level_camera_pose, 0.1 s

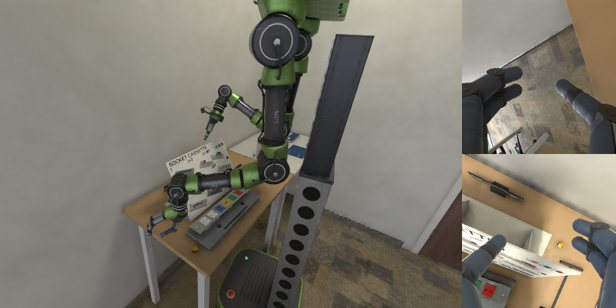R -103 456 1131, -36 92 19, 10 -16 98, 77, tips 0 -48 145, 12 46 146, -12 46 147. L -253 689 622, -63 75 -19, 69 66 30, 39, tips 0 29 146, 12 -27 146, -12 -27 147. Base. Camera 1568, 3 46 89, 100 -6 0
R474614533464592519510484598077t500500500i500500500m500500500 L437672406437575481569566530039t500500500i500500500m500500500 B500500500

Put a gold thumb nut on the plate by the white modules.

R470620547459589521510482598078 L446676405447584490585553500039
